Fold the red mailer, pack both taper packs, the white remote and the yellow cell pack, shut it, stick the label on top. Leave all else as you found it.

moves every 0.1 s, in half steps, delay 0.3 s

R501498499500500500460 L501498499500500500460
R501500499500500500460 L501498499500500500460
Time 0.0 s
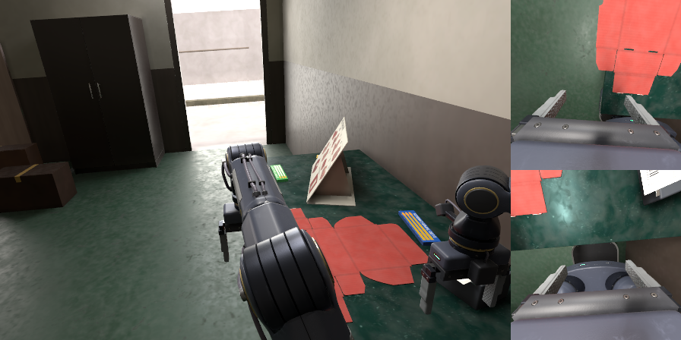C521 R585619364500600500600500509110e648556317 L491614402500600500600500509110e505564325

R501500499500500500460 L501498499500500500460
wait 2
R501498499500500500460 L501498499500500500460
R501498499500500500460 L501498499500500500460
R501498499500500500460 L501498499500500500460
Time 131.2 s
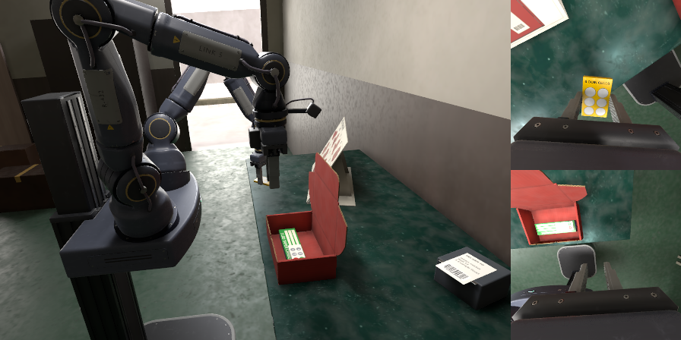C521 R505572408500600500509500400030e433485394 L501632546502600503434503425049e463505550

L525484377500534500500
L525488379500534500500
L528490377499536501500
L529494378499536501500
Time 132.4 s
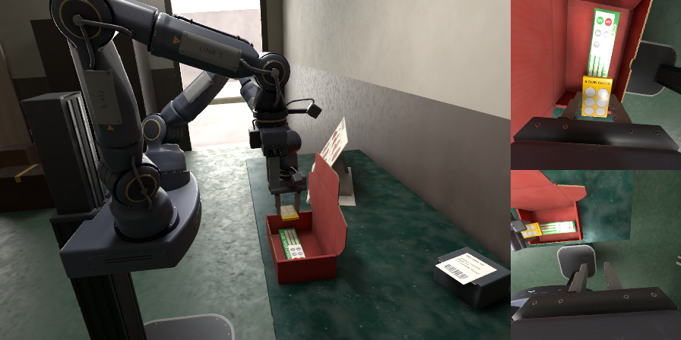C521 R505572408500600500509500400030e433485394 L518629474500600501401500486049e480513514

hold
hold
hold
L499500504
L497500506
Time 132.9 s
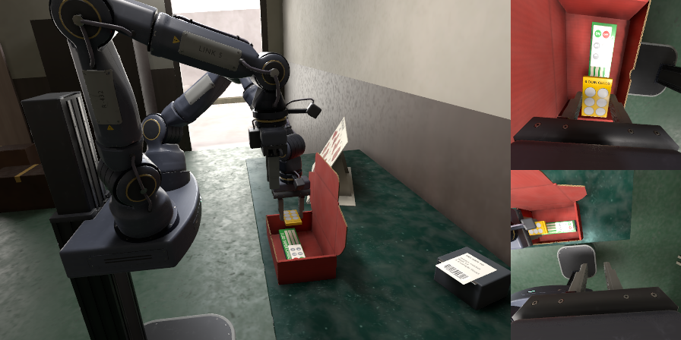C521 R505572408500600500509500400030e433485394 L519630470500600500401500490049e482516511

hold
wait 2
L500532500500502500500
L500562500
L499576501
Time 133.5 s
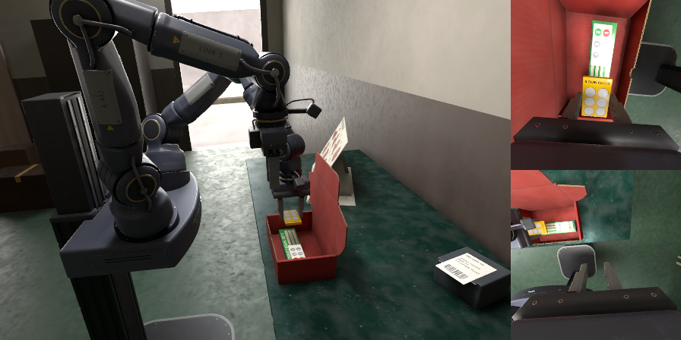C521 R505572408500600500509500400030e433485394 L519630470500600500401500490049e482516511

L500562500
L497548500
L499532501501500499513
L499516501
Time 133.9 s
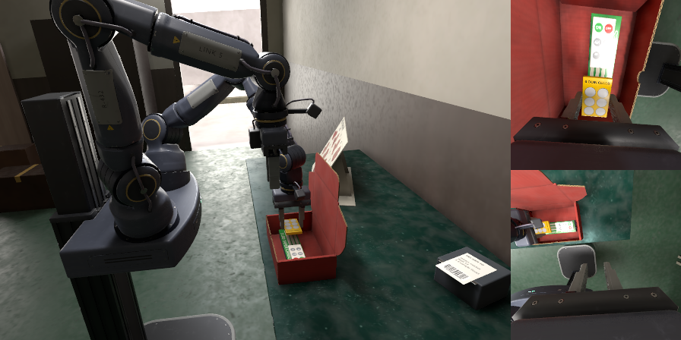C521 R505572408500600500509500400030e433485394 L520640470499600500400499490049e486522509

hold
hold
hold
hold
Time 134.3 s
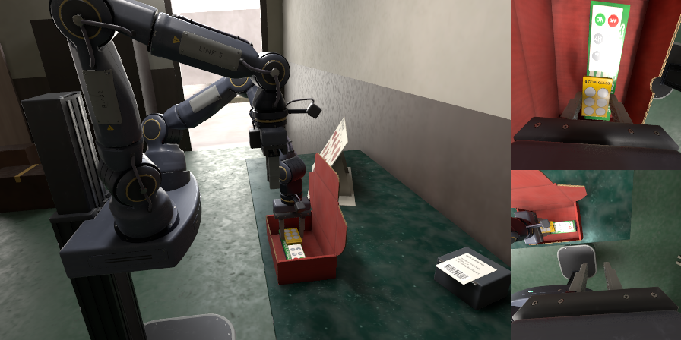C521 R505572408500600500509500400030e433485394 L520648470500600501400500490057e489527506

R519502527500500494530 L499456501
R543504553501500487500 L496416501499498499500
R566506581501500482500 L492406506496484499497
R578508592501500479500 L483428512493468499500
R588510602502500477500 L480444517490452499500
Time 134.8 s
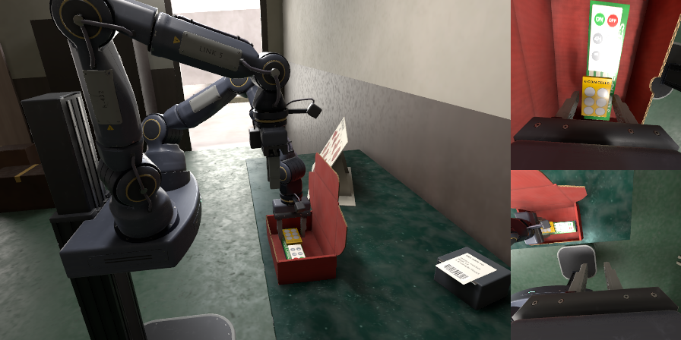C521 R506572409501600500509500400030e434485395 L520646470500600501400500490062e488526507

R588510602504500476500 L479454524487444499500
R588510602502500475500 L481462531486442500500
R584508598502500475500 L484468537484442502500
R573510585504500479500 L488472541483442503500
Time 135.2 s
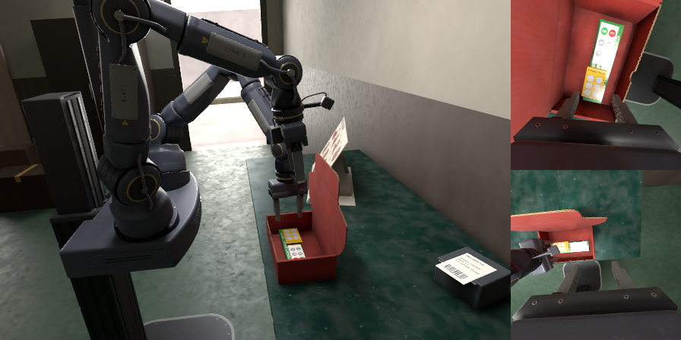C521 R522574427514599501509499400060e445485406 L517630472502600496404501471059e480513512

R558508567503500483500 L489474543483442506500
R533506538503500489500 L492476545482442507500
L494480547482442507500
L495482548482442507500
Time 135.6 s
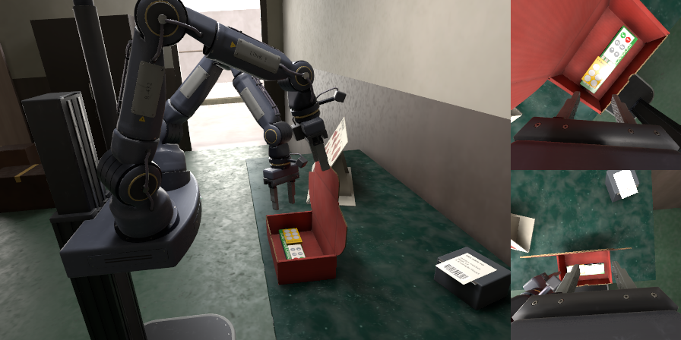C521 R540577446530595502509500400060e456487419 L514623479504599486425494434059e473505520

R499496499 L499482547482444510500
L502484547480444512500
L502486547479444513500
L504488545479444513500
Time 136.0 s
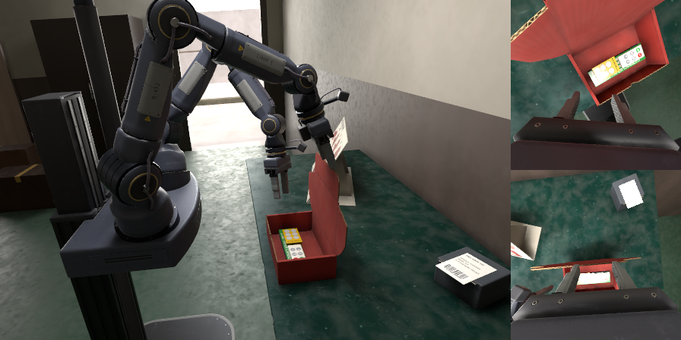C521 R544578451534594503509500400060e458489423 L513619489507597476458481411059e468502531

L506490542479444513500
L509492539479446513500
L509492539478446515500
L512492537478446515500
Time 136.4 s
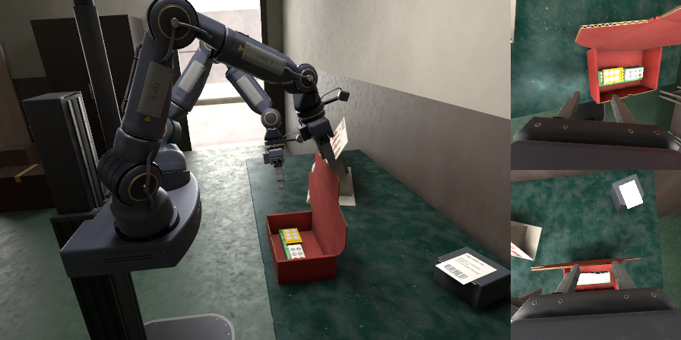C521 R544578451534594503509500400060e458489423 L515616499510593466499466406059e463501541

L513492535478446517500
L516494529478448517500
L516494527476448516500
L517496522476448516500
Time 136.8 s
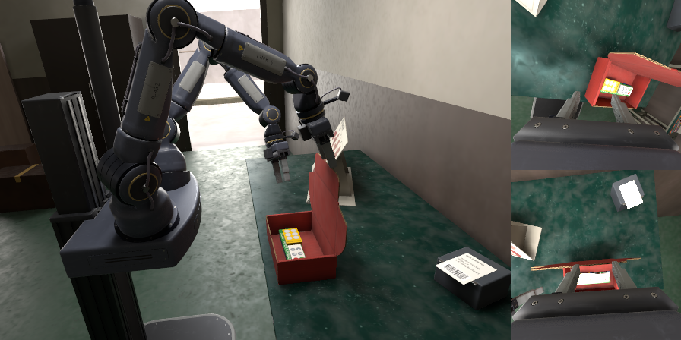C521 R544578451534594503509500400060e458489423 L517615507516589457538454420059e460502549

L519496524475448517500
L523496519473448516500
L523496517473448516500
L524496512472448517500
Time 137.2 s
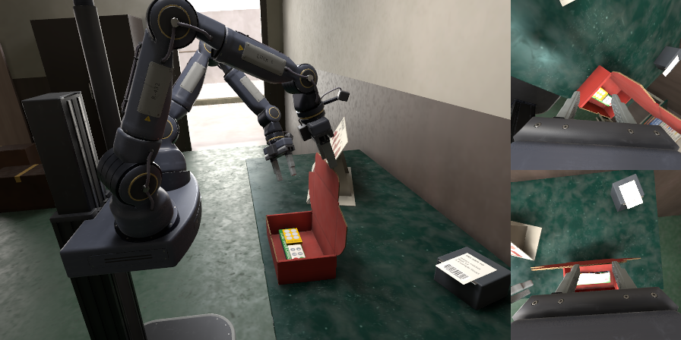C521 R544578451534594503509500400060e458489423 L521614512523583450569450448059e459504555

L528496511471448516500
L531498508469448515500
L531498505469450515500
L534498502469450515500
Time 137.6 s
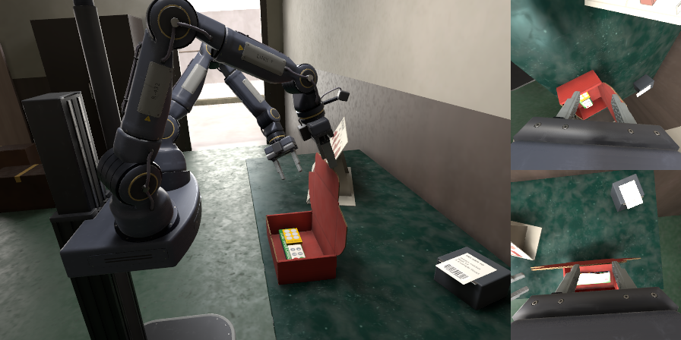C521 R544578451534594503509500400060e458489423 L526613516532577445588454487059e459507559

L537496499469450512500
L538498498468450510500
L541496498465450508500
L544496495463452506500
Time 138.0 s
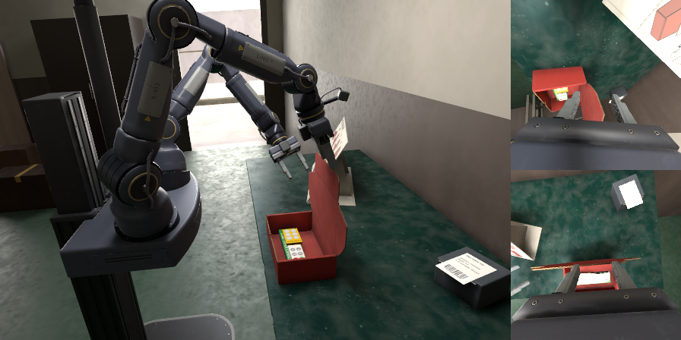C521 R544578451534594503509500400060e458489423 L533613517544569443590466529059e460511564

L544496495465454505500
L540496494468460505500e497572552
L532496495472468503500e514530508
L523496497482478499500
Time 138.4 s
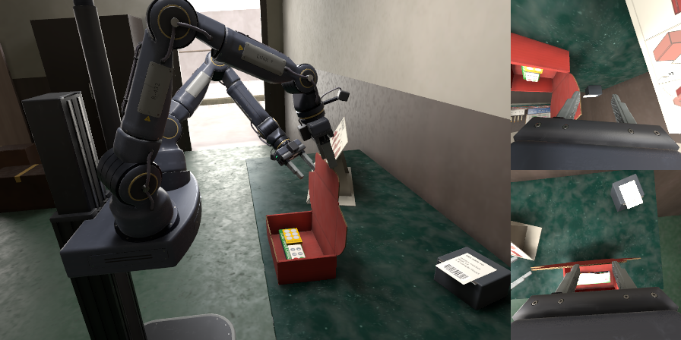C521 R544578451534594503509500400060e458489423 L542613517560559445575484564059e460520572

hold
L500498500
hold
hold
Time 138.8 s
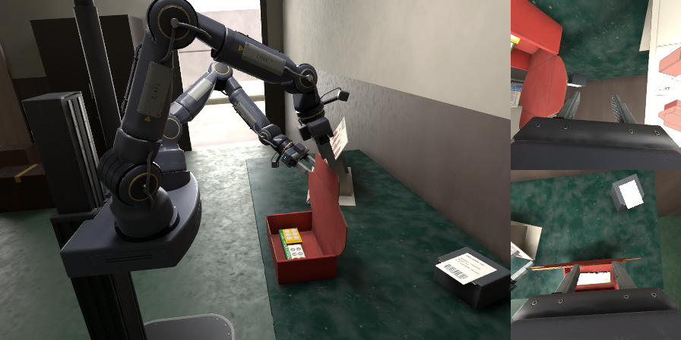C521 R544578451534594503509500400060e458489423 L549613516570550450558500581059e461528577

hold
R497500497
R497500494 L499498496
hold
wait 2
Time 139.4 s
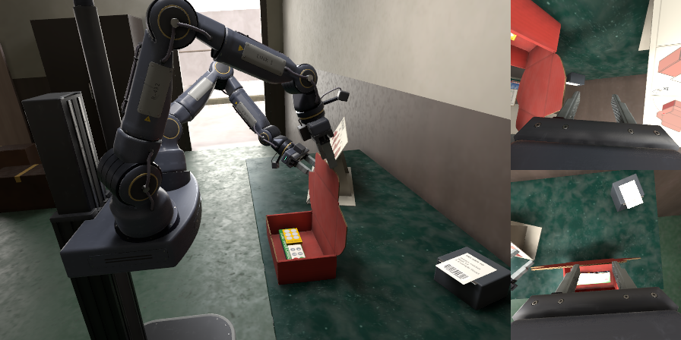C521 R544578451534594503509500400060e458489423 L549613516571550450557500582059e462527576

R507510501
R517520503499498501500
R513520501
R499512499500500500500
R487508499
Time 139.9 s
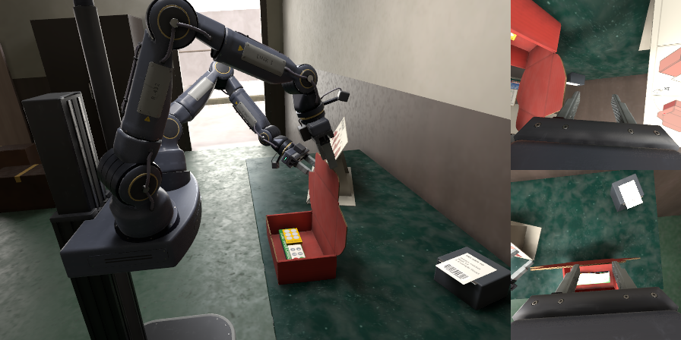C521 R545578451534594503509500400060e459489423 L549612516571550450557500582059e462527576

R486512497 L497498497
R483516497
R474520495
R463522495
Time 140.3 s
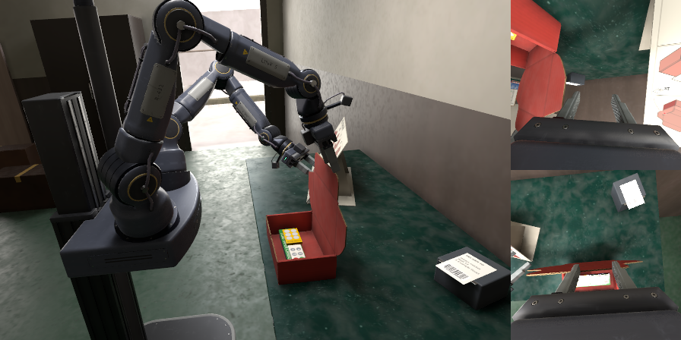C521 R546581451534594503510500400060e460490424 L549612516571550450557500582059e462527576

R459522494
R459524494
R459528494
R456538494
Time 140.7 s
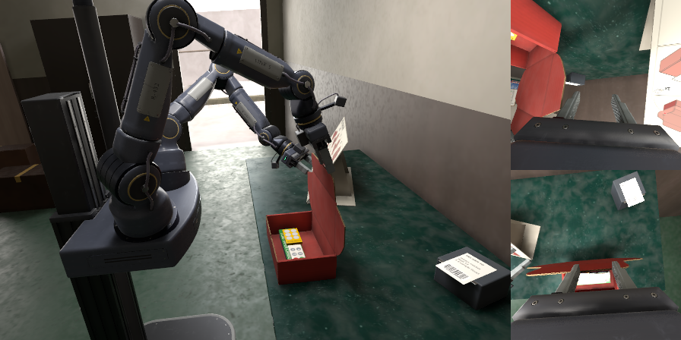C521 R542581450535594503510500400060e458489423 L549612516571550450557500582059e462527576

R453550494
R459556494
R466554495
R476556496
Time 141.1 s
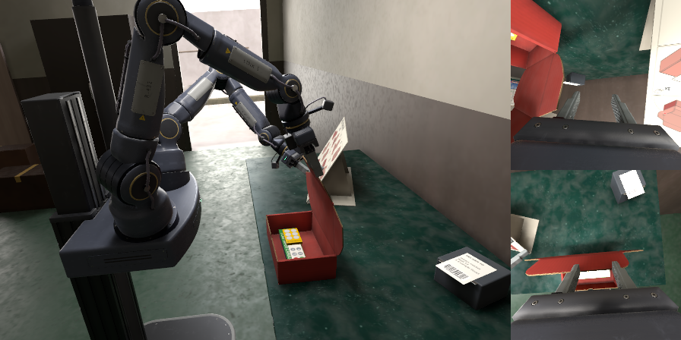C521 R534584450535594503510500400060e453487421 L549612516571550450557500582059e462527576

R486558497
R496556499
R501550499
R503530500
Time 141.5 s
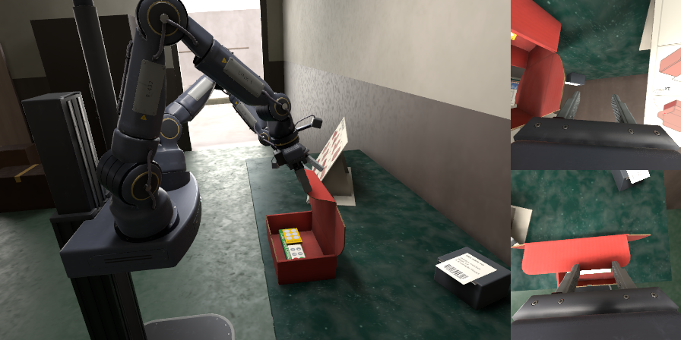C521 R527595449534594503509500400060e454487423 L549612516571550450557500582059e462527576

hold
hold
R499500499
R497494497
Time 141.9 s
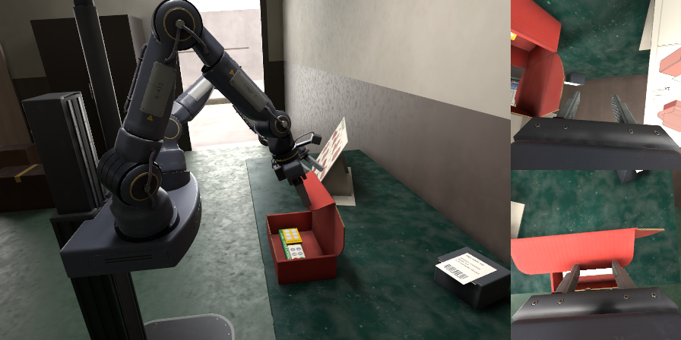C521 R527604449534594503509500400060e459490428 L549612516571550450557500582059e462527576

R493466496
R489436489
R488422463e448474447
R489430437501502501500e452478434
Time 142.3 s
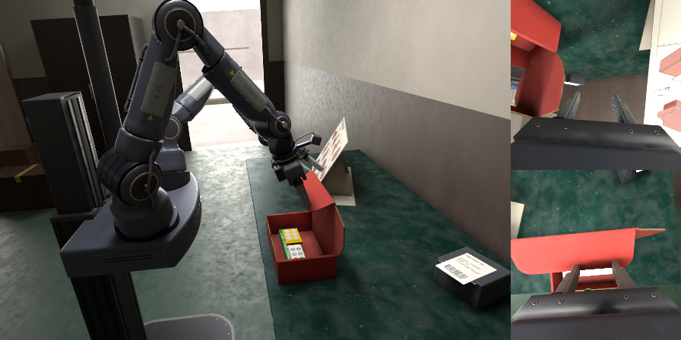C521 R527604449534594503509500400060e459490428 L549612516571550450557500582059e462527576

R495456425511514505500
R503480431523530511500
R510502440536546518500
R515516453544556523500
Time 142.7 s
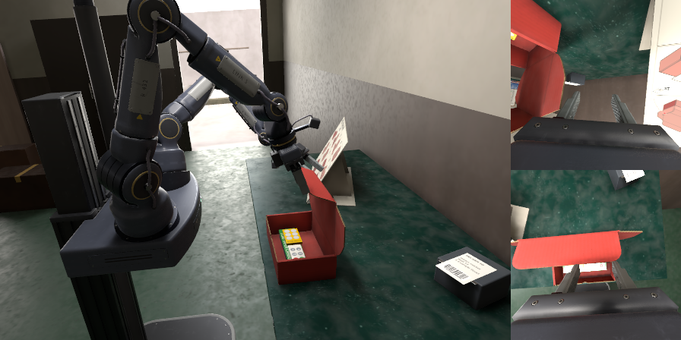C521 R525591443534594503509500400060e450485418 L549612516571550450557500582059e462527576

R519524460548560525500
R521524461550560523500
R522524460550562523500
R521524459548564525500
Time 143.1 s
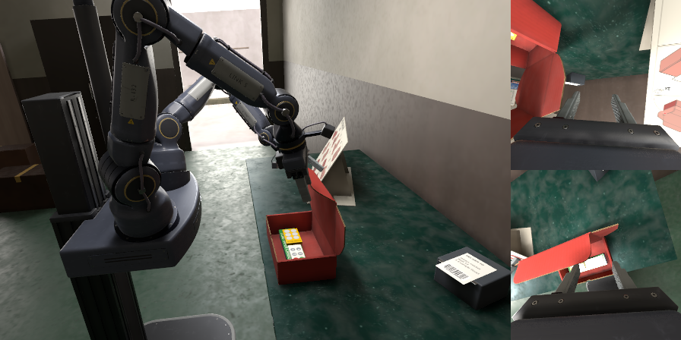C521 R527590430526595517479522405060e451486407 L549612516571550450557500582059e462527576

R522522460548562525500
R523520459550564523500
R526520459550562523500
R526520459550562523500
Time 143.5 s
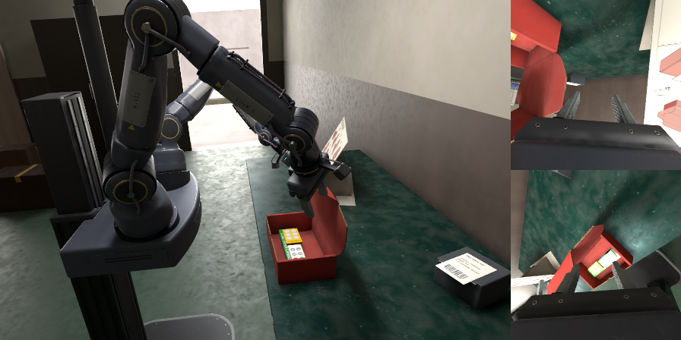C521 R532595423522589539437544436060e459491400 L549612516571550450557500582059e462527576

R526520459550562523500
R526520456550564523500
R528520454550562523500
R529520456550560523500
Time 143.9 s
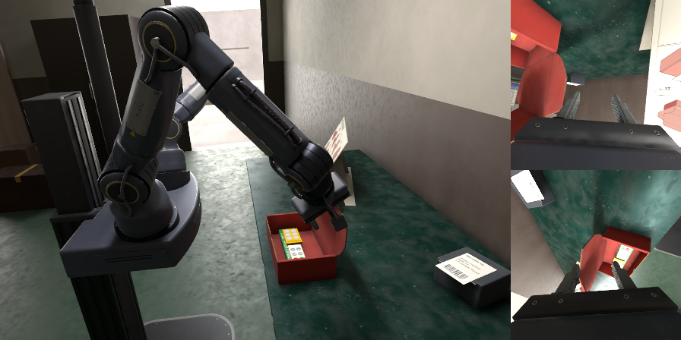C521 R537599414530576557412545486060e466497392 L549612516571550450557500582059e462527576

R529520459546558522500
R529518464541552521500e525534480
R529518481533540515500
R534518497521528510500
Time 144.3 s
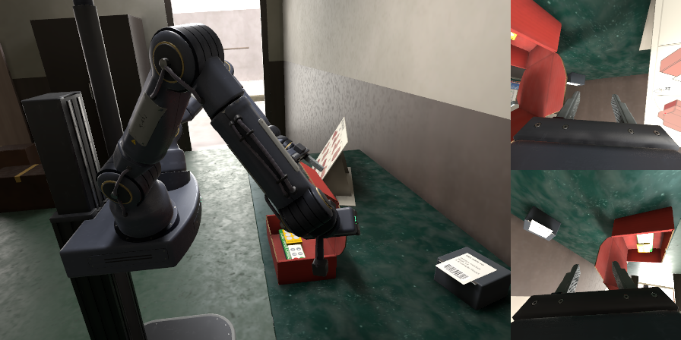C521 R543604405546560565412524540060e472505383 L549612515571550450557500582059e462527576

R537516516510516504500
R537516528
R536516535
R534514533500500500500
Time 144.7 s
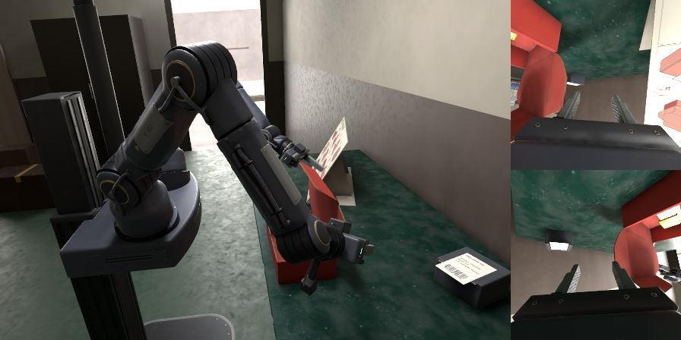C521 R550608400559551563427502568060e477512380 L549612515571550450557500582059e462527576

R522508524
hold
R499498501
hold
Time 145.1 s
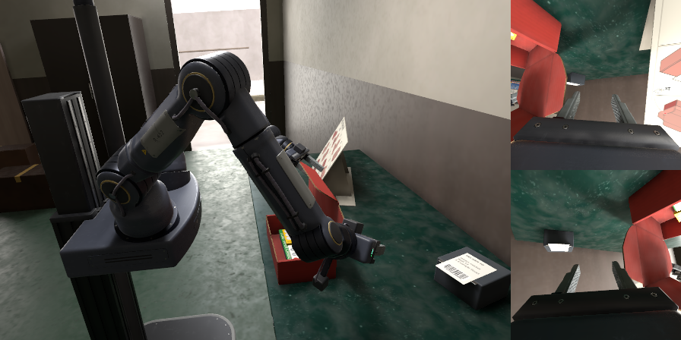C521 R558612406561550562429500570060e482516382 L549612515571550450557500582059e462527576

hold
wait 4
R493498507 L494498492
R488500516 L488498483
R486500520 L486498480
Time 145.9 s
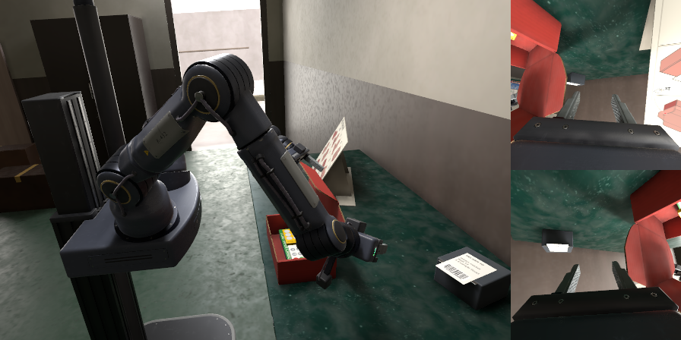C521 R559612407561550562429500570060e483516383 L549612515571550450557500582059e462527576

R485500519 L486500483500498503500
R483498512 L483498486500498500500
R479498507 L479498488
R475498509501498499500 L476498488500502497503
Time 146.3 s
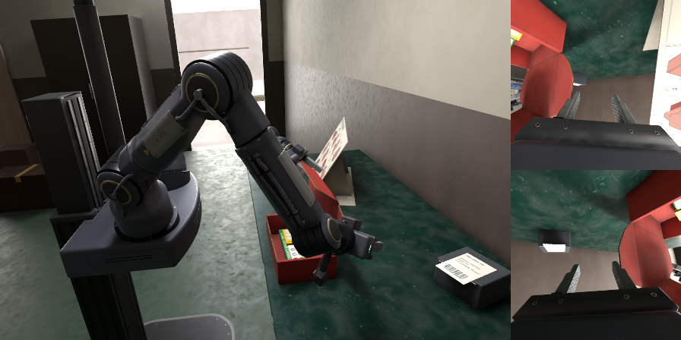C521 R557612410561550562429500570060e482516383 L547612513571550450557500582059e463525573

R470498510503498497500 L474498486500502497503
R466498515503492497500 L471498481500506497503
R464498520503486497500 L466498472500514497503
R466498526501476499500 L471498464499526499500
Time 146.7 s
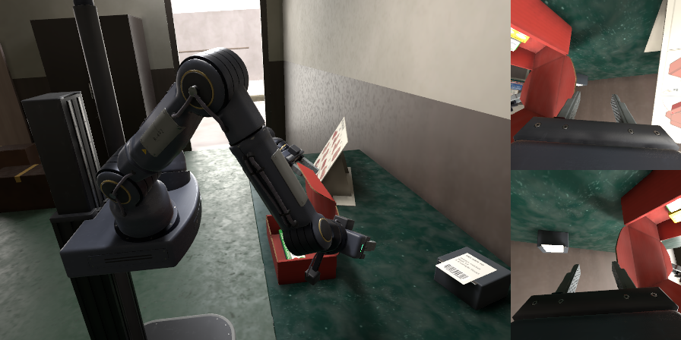C521 R553612411561550561429501570059e481514383 L543612512572550451557500582058e463522571

R471500530500468497500 L480498466499534499500e488534536
R479500530499462499500 L488498472500536497500e502524516
R482500530500460500500 L490500470501536499500e518502487
R486498529500460500500 L491500466500538500500
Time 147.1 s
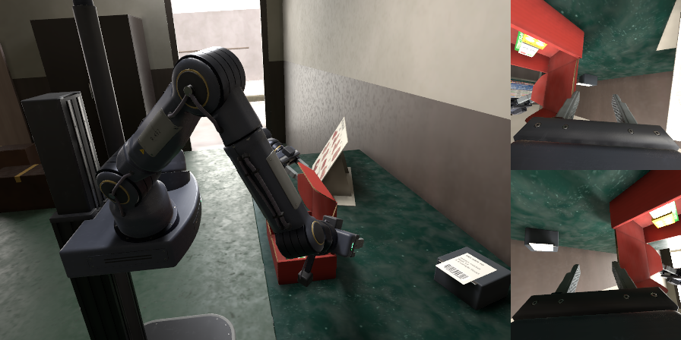C521 R547612414554549568421502561060e480514381 L537612507566549443566499575060e462522573

R486500531500460500500 L492500465500540500500
R488498536500458500500 L495498462500542500500
R488498538500458500500 L498498462501542501500
R492498540500458500500 L499498460501542501500
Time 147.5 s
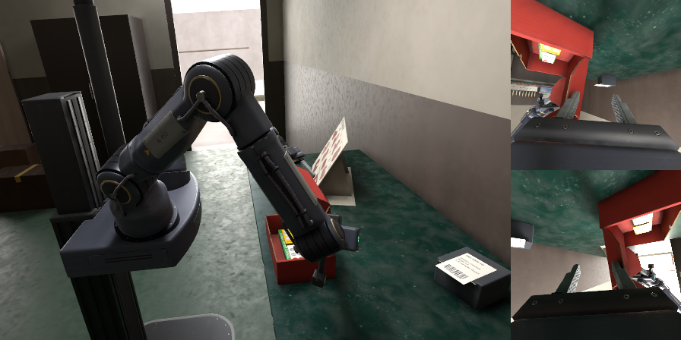C521 R544612419534549580407503537060e483517383 L536612501549548428583498555061e464524572

R494500541500460500500 L501498459500542500500
R494498538499460499500 L502498460501542499500
R492498537499460496488 L502498463501540496487
R488500533498464490500 L497498466503536489500
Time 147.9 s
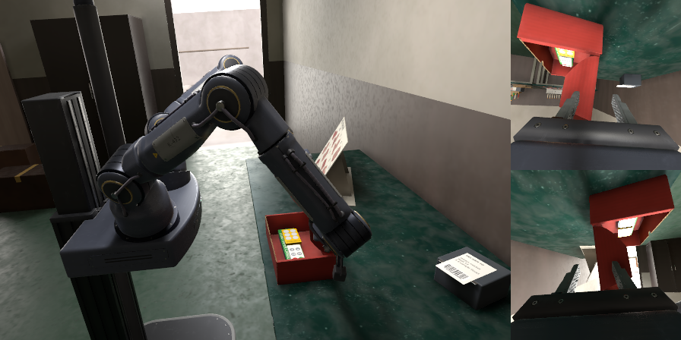C521 R543612426509550586400503509060e489521387 L536612494525550417596498528061e472523562

R483502526500470483500 L490500473504528482500
R475504515502480472500e497492506 L477502481504518473500
R468506505504492465500 L469506489504508465500
R463508498505498460500 L465508493504502459500
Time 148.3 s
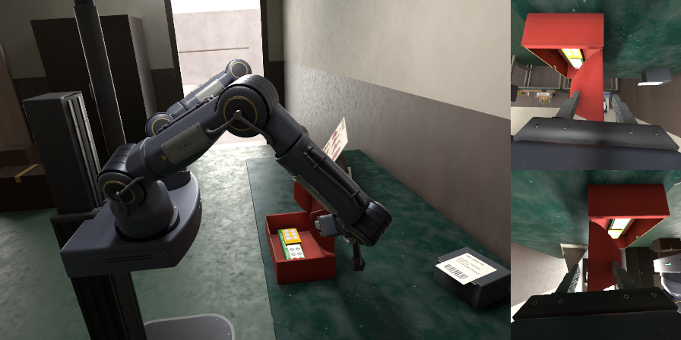C521 R541613433488551585402507482060e494526392 L536613487505551414600493501054e480527555

R466510498505500460500 L466510495504500459500
R467516496505500460500 L467516496505500460500
R469518498505500460500 L469518498505500460500
R467518496504500459500 L469520498505500460500
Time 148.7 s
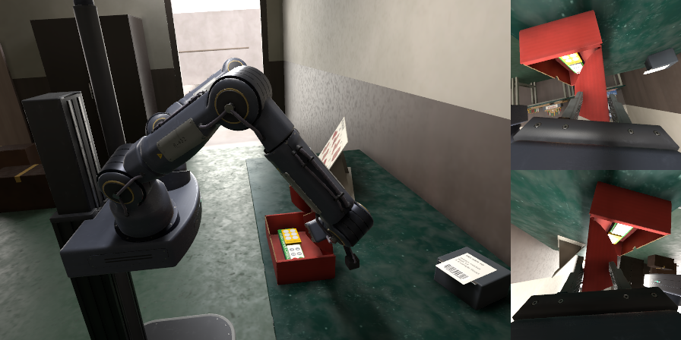C521 R535614434496551586408532477048e491522390 L530614485513551415595468495048e477526559

R469522498504500459500 L467522496504500459500
R472522498505500460500 L470524496504500459500
R475526498505500460500 L473526496504500459500
R476526496504498459500 L476528499506502459500
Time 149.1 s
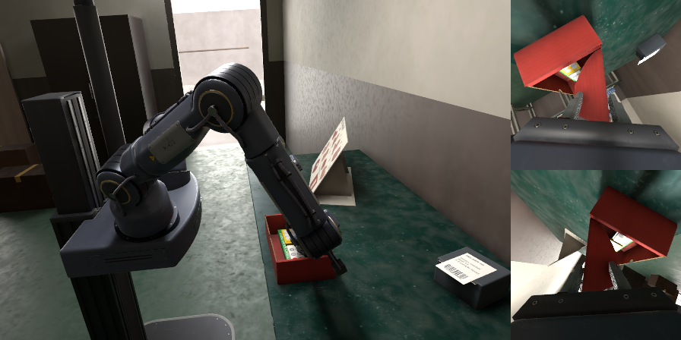C521 R529618433510548587421557478048e486521383 L524618485527548416582443494048e471532571

R479526493501496459500 L479528502509504462500
R481526490497496460500 L480528506512504464500
R486526489494494463500 L482526507514504466500
R490516493495496476500 L489522506511504477500
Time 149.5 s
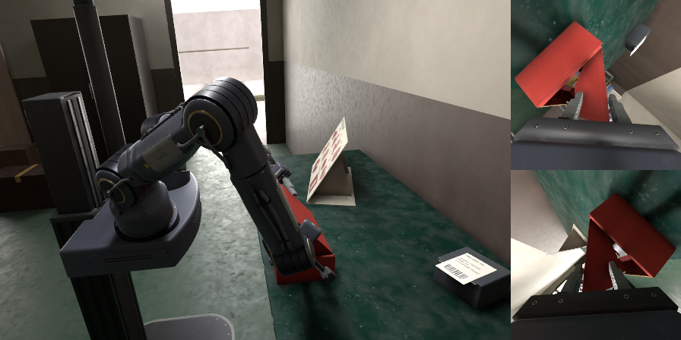C521 R524623433522541588441578479048e484526374 L519623484539541417562422491048e462553586

R494508497497498489500 L494520503
R497500500 L497514500
hold
hold
